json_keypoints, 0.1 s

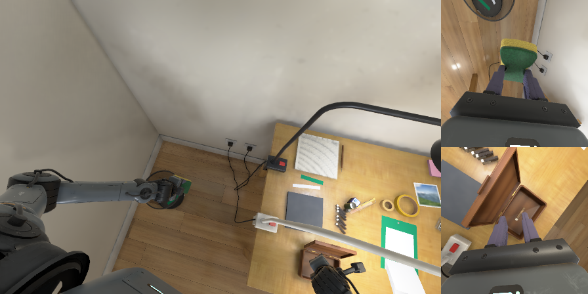R 266 -345 864, 23 -30 -93, -53 -84 14, 32. L 281 280 685, 32 -1 -95, 94 9 32, 41. Base. Camera 209 26 1666, 32 17 -93, 47 -88 0
{"right": {"points": [237.8, -309.5, 975.0, 279.4, -323.1, 860.2, 251.9, -367.1, 867.4]}, "left": {"points": [242.7, 281.8, 798.2, 310.1, 283.0, 694.3, 252.3, 277.7, 674.8]}, "base": [0.0, 0.0, 0.000]}

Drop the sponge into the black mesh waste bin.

{"right": {"points": [237.4, -307.8, 972.8, 279.2, -325.6, 858.7, 244.8, -364.7, 864.2]}, "left": {"points": [231.4, 314.4, 768.8, 297.6, 322.1, 664.7, 241.0, 317.3, 645.5]}, "base": [0.0, -0.2, 0.000]}
